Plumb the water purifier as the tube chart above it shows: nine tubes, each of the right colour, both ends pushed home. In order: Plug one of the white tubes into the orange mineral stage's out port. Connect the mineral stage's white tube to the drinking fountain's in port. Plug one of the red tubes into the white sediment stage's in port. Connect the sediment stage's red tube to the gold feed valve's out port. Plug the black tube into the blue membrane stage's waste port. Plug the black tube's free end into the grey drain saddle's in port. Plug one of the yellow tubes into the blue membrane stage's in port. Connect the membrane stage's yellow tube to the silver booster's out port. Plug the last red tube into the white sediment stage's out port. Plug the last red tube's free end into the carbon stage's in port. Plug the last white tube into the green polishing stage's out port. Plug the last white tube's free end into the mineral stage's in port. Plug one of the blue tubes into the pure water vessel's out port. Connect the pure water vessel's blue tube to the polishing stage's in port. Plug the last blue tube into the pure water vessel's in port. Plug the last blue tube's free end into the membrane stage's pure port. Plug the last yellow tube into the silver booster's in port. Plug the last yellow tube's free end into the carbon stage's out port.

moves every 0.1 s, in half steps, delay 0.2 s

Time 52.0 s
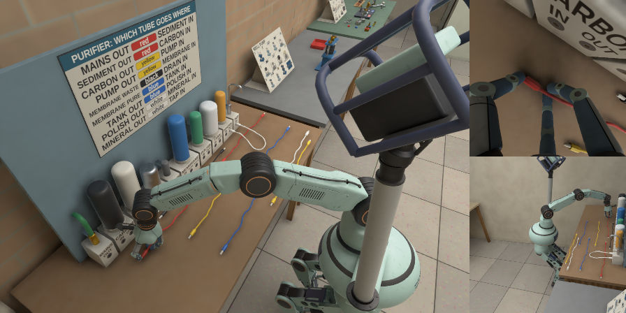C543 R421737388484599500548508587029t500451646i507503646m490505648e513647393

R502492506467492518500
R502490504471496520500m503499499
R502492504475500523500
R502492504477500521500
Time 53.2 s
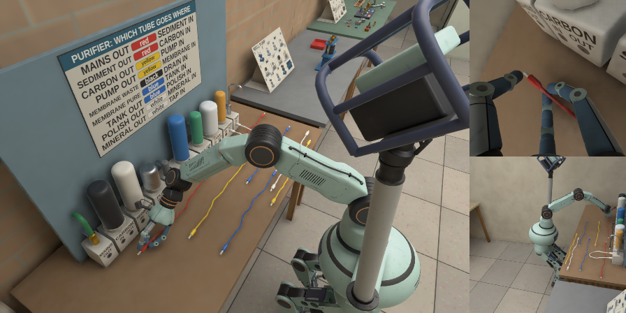C543 R421731389454564438519575563031t500447646i507503646m491504648e519640415

R500498502483502515500
R500500500491500510500
R500500500
hold
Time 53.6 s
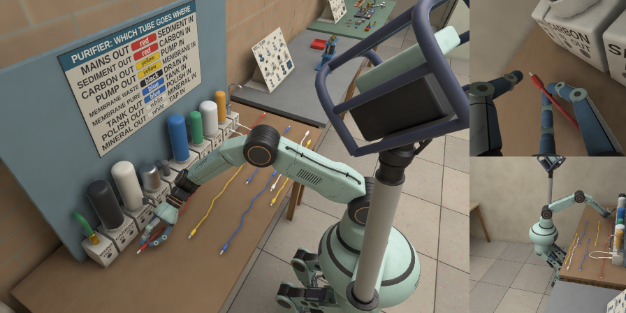C543 R421730389447547430509586551031t500447646i506503646m491504648e518643418

hold
Rt500502501i497499498m507497498
Rt500520501m507497496
Rt500511504m505498496
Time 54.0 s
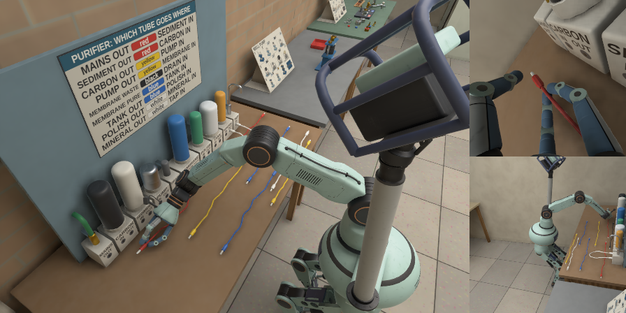C543 R421730389447546429508587550030t500447646i506503646m491504648e518644418

Rt500513503
Rt500515501
Rt500518499m503500498
Rt500519498
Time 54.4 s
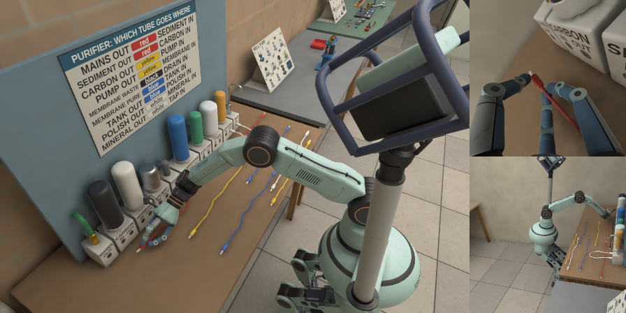C543 R421730389447546429508586550017t500463650i506502645m494502645e518644418

Rt500519496
Rt500519495
Rt500520493
Rt500522490
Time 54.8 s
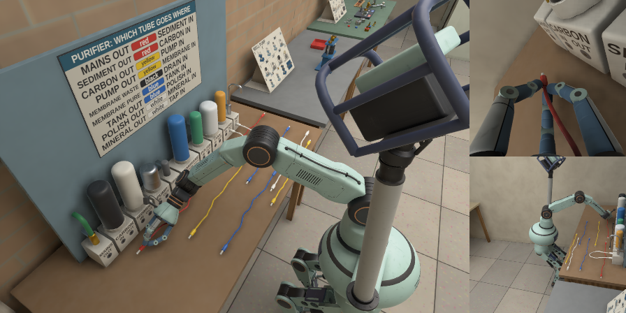C543 R421730389447546429508586550004t500484648i506504646m494503645e518644418

Rt500524487
Rt500526483i496491496
Rt500527480i494485494m504493497
R508488498498500498500i493480493m506489496
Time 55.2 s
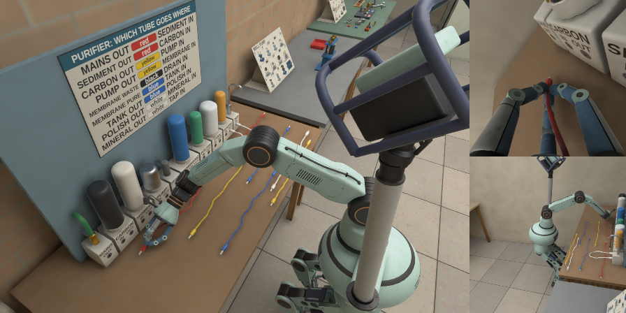C543 R421730389447546429508587550002t500492648i506508646m494507646e518644418

R520470499496496492500t500526480m508485494
R530436506497492488500t500526480i493481492m507483494
R531400516497488486500
R533370524499486482500
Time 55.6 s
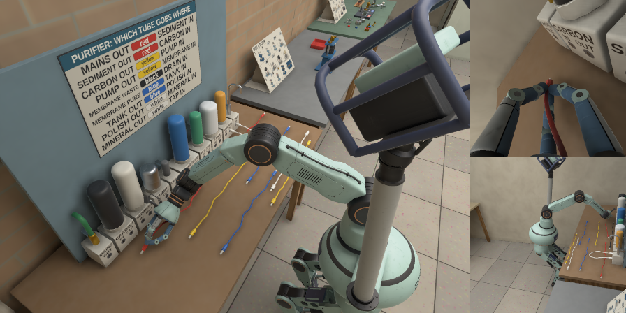C543 R423727389449546428509587549001t500491648i506507646m494505646e519641418

R536354528503486478500
R536346528509486476500t500508496i497496498m503498498
R532346530517490477500t500513492i495493496m504497496
R530346532523496479500t500518488i494491494m506496494
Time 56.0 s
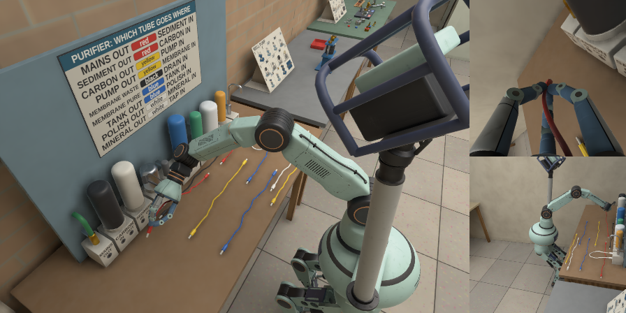C543 R432697394463553424517585550001t500490648i506505646m494504646e531623419

R530342532529500480500t500523484i492488492m507494493
R535352520531508480500t500526482i490485491m509491493
R540366504531516480500t500526482i492483492m510489493
R554394473527524481500
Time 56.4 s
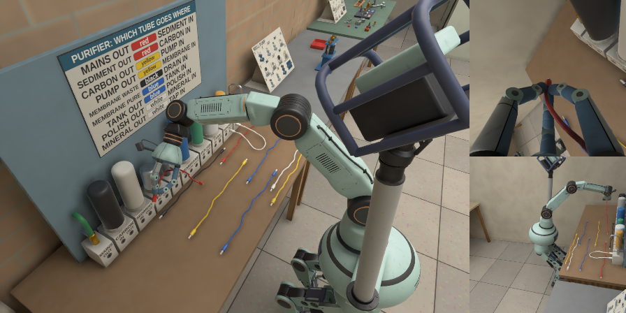C543 R439664401474571435529571565001t500490647i506506645m495505644e540611415

R570426438521530481500
R584460405513532487500
R593480385510528493500
R603488374506524498500t500507497i496495499m502497500
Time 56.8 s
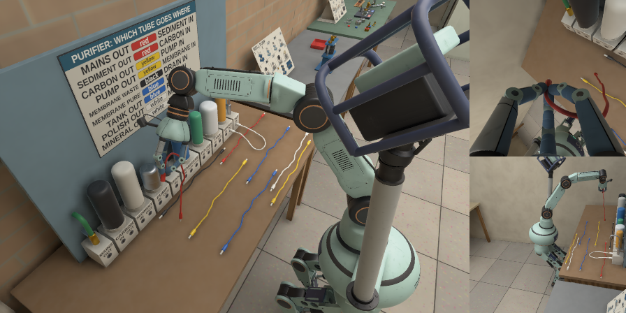C543 R449646395474583451548555569001t500490647i506506645m495505644e551601408

R605492372502520506500t500512495i494491498m502494499
R603492376497514510500t500517492i492488496m503492498
R605492374493510514500t500523488i491487494m503494498
R597502381487506515500t500526484i489485491m503497498
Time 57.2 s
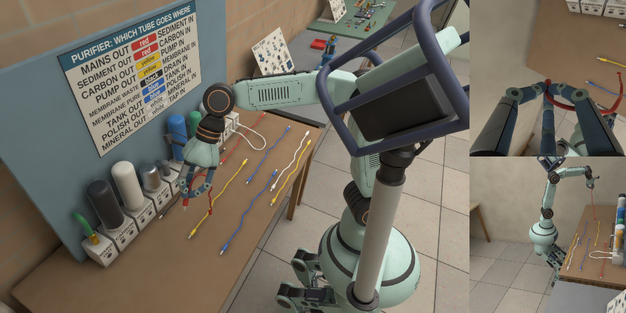C543 R473643365464585462561552560002t500489648i506505646m494504646e585586401

R586516393483504513500t500528481i488483489
R560546423481506509500
R533582452480512503500
R505614480482520499500
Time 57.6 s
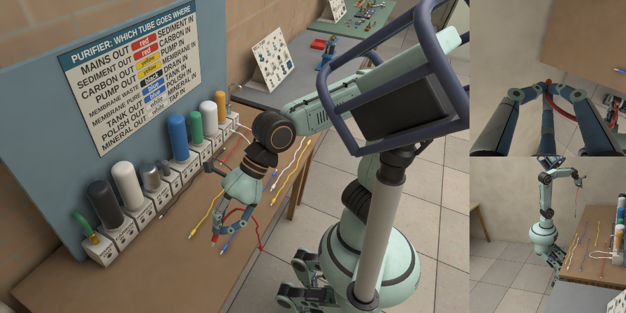C543 R491643343454578458558562553001t500490648i506505646m494504646e598586407

R484630503484526495500
R469628524486534497500
R453614543488540501500
R438594561492544508500
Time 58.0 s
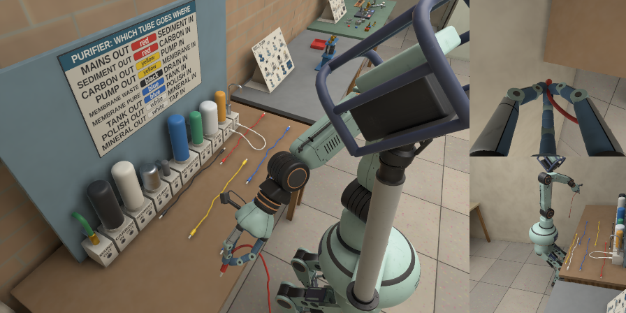C543 R493669338446572455565569533001t500490648i506505646m494504646e593586405

R425576580495550514500
R417566591499552518500
R417562593503550520500
R415562591505550522500
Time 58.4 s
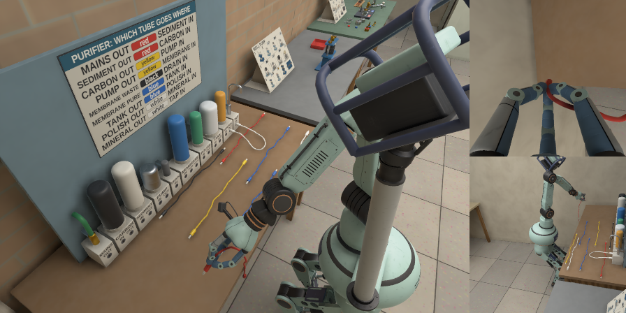C543 R481686349431566469567574509001t500490648i507506646m494504646e582587400

R413562587509550525500
R413562587515550527500
R413562587519550527500
R415564585520548529500
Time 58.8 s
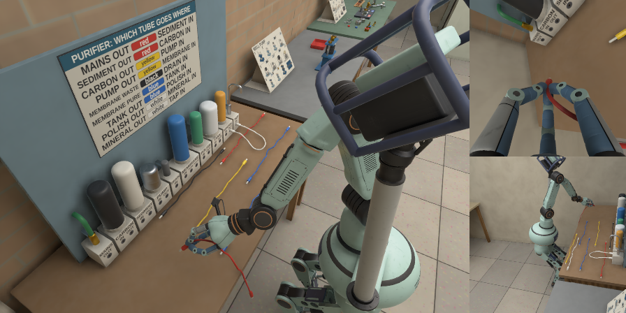C543 R463698369416554498554584489001t500491648i507505646m495504646e561594393

R413566583522546531500
R420564574518540529500
R428564564515530523500
R439562551511520515500
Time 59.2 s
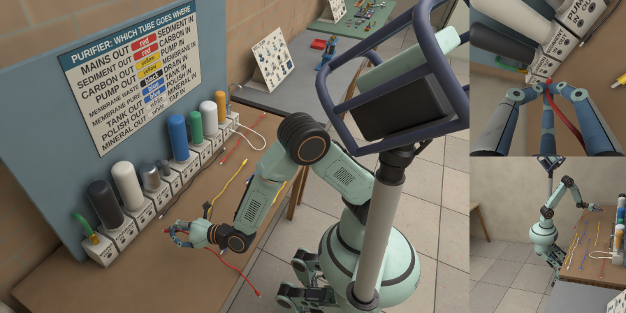C543 R445711388412533534530594487001t500491648i508505646m495504646e535613385

R448556537
R460544526
R475532519500500502500
R487518509
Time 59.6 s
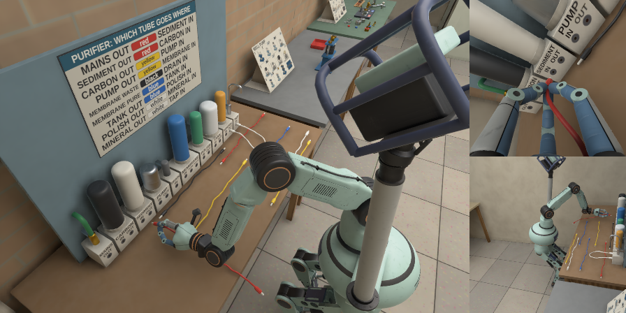C543 R432723399415520549517598490001t500491648i508505647m495504646e521632384

R494506506
R498502502
hold
hold
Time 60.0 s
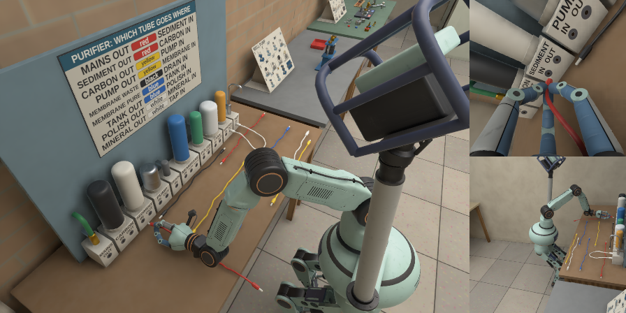C543 R428727402415519549516598490001t500491648i508505647m495504646e518637385

hold
hold
R494502504504502504500
R490504507506504508500
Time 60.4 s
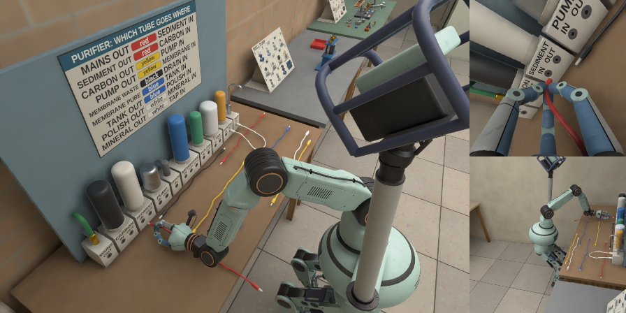C543 R428727401415519549516598490001t500491648i508505647m495504646e518637385

R487504509507504512500
R488504507507504512500
R492500504
R498500502502500502500
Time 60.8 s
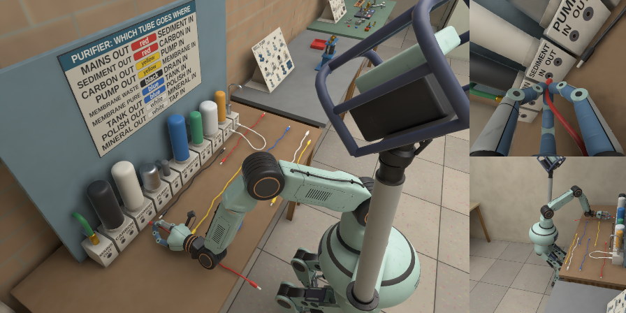C543 R426728403415513552511599493001t500491648i508505647m495504646e516641385

hold
R500500500
hold
R498500498
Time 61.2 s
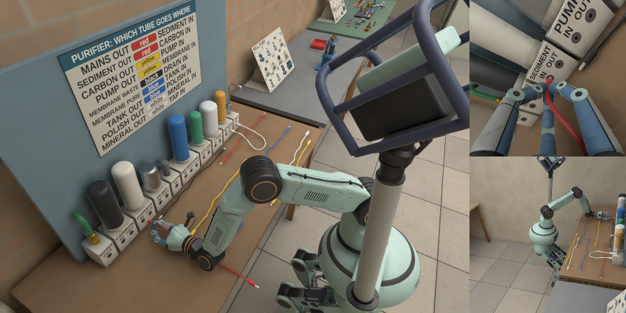C543 R425728404415509553508600495001t500491648i508505647m495504646e515644385

R496502498
R492502500
R490504503
R490506505
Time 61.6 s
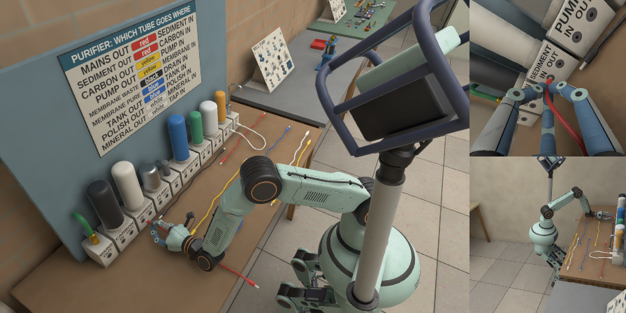C543 R425728403415509553508600495001t500491647i508505647m495504646e515644384

R492508504498500498500
R494510504
R494512504498500496500
R490510507
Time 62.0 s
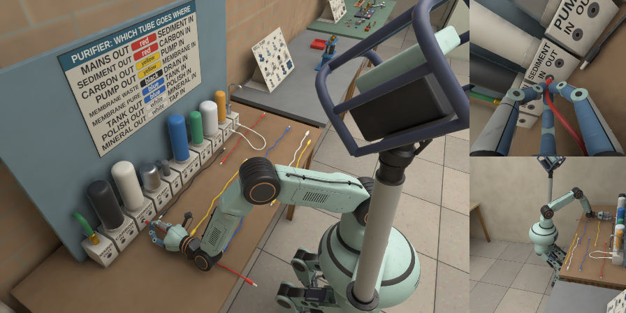C543 R423729404416510553508600495001t500491647i508505647m495504646e514646385

R481506511t500508494i493495495
R475504517t500512492i490492493m504495497
R469504520t500516489i486489490m505494495
R475502517t500520487m504494496
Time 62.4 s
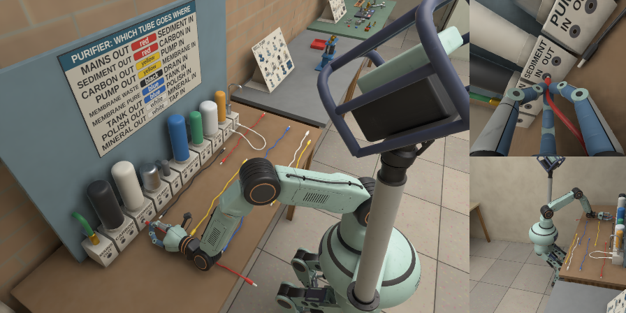C543 R422731404416512552510599494001t500491647i508506646m495504645e514647385

R477500515t500524485i487488491m506492495
R481502513t500523487i489488493m507490495
R483500513t500506498i494494498m502496499
R487500511t500509497i492491498m503493499
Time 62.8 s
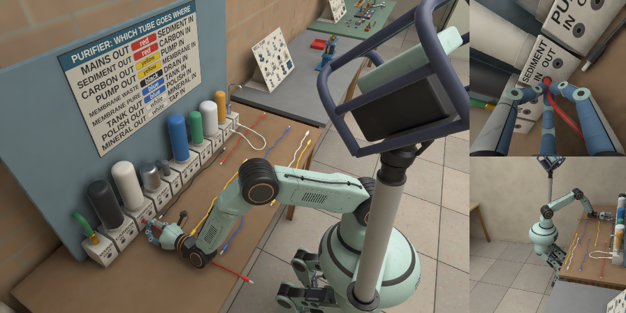C543 R419731406416512552511599494002t500491646i508506645m495505644e513648386

R494500506t500513495i493490499m504490498
R502500502t500517492i494489498m506487496
R506500498t500520489i492486495m507485494
R508500498t500524485i490485492m509484491
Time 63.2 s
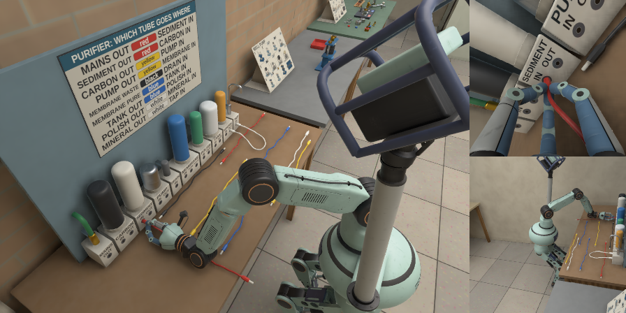C543 R419731406416512552511599494002t500491648i508506647m495505646e513647386

hold
Rt500510493i495497497m502498498
R502500500500500500500t500514489
Rt500516487
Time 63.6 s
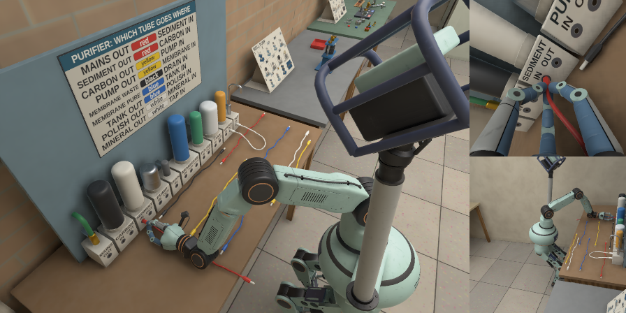C543 R420731406416512552510599494001t500490648i508505647m495504646e513647386

Rt500520484m502498498
Rt500507491i508503499m491504500
Rt500490498i509503500
Rt500483503i509502500m490504500
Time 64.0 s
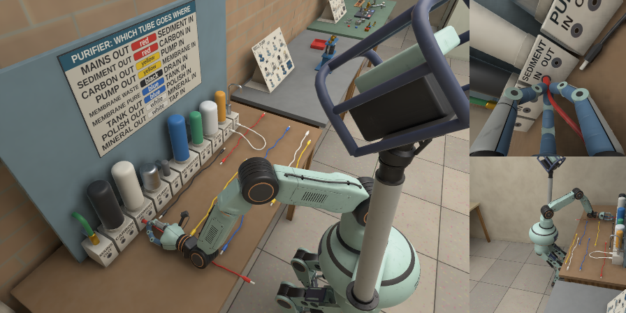C543 R420731406416513552511599493002t500491646i508507647m494505646e514647386

Rt500478506m493504501
Rt500477504
Rt500479502
Rt500479500
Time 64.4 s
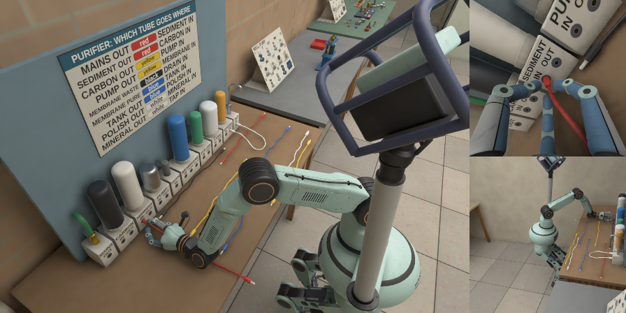C543 R420731406416512552511599494025t500477646i517510647m484509646e514647386

Rt500485499
hold
hold
hold
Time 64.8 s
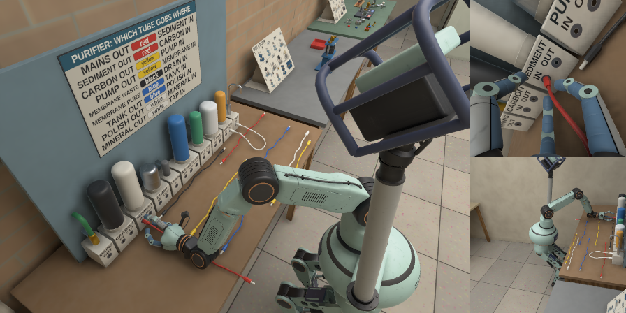C543 R420731406416512552511599494044t500451647i518511647m482511647e514647386

R506488496
R512474493
R519460491502496492500
R523456489507490482500
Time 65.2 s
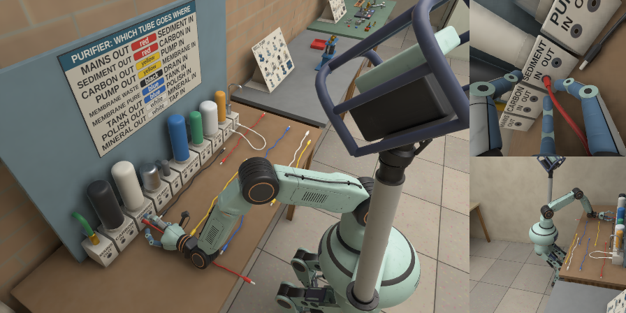C543 R421729405416512552511599494047t500448647i518511647m482511647e515644386

R523460491514480469500
R518472493520470457500
R514482497527464453500
R512484497529460454500
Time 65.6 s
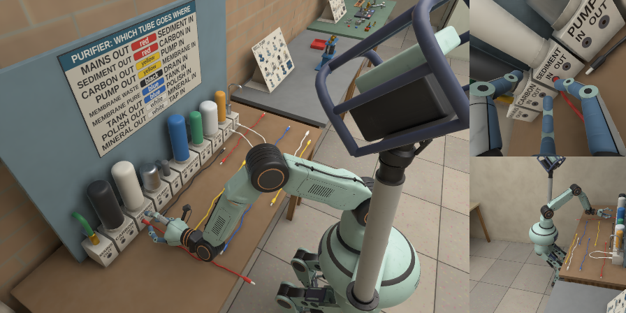C543 R425722403414521546524597501047t500448647i518511647m482511647e520633388

R512484497531456454500
R514484497532454458500
R514484497530452460500
R512484497528452464500
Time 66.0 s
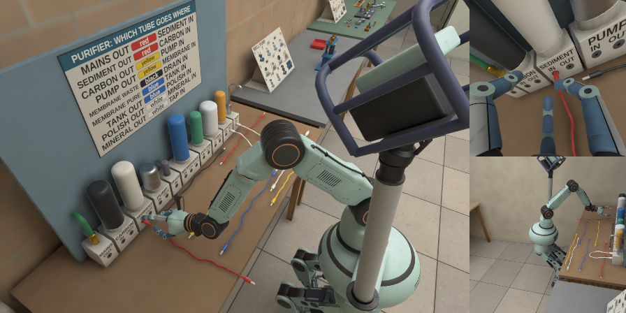C543 R428718401415545525552577537047t500448647i518511647m482511647e531616396

R510484497526452467500
R510484497522452469500
R510484497518456471500
R510484495516458473500
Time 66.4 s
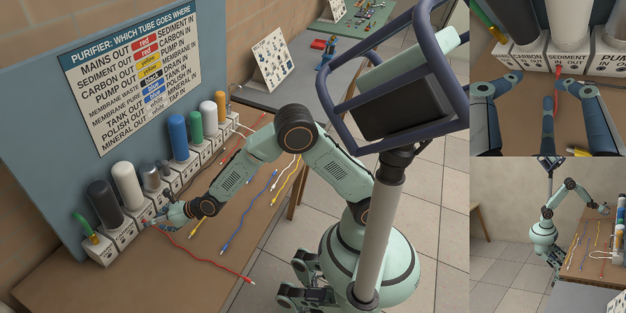C543 R431716400422561510551555566047t500448647i518511647m482511647e537611400

R506488494516460473500
R504492496517460475500
R498500500521456477500
R492506504523452479500
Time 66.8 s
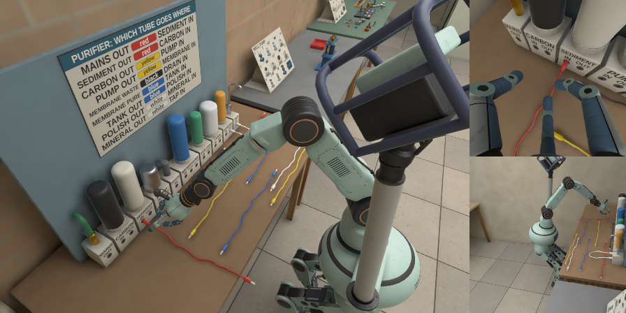C543 R434713399437578495533533589047t500448647i518511647m482511647e540608403

R488510505527446479500
R486514505531440480500
R486514505531436480500
R486514505529434482500
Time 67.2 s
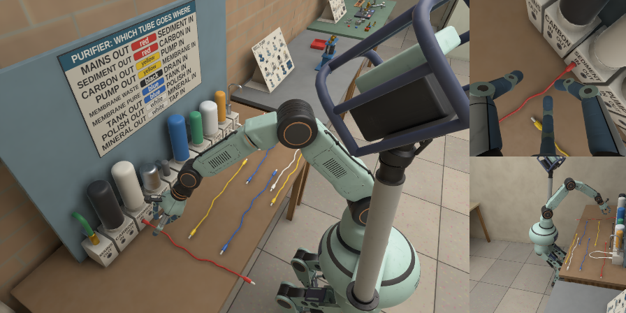C543 R433715399452587490505514599047t500448647i518511647m482511647e536612404

R486514505529434480500
R486514503527434479500
R484516503525436477500
R486516505523442477500
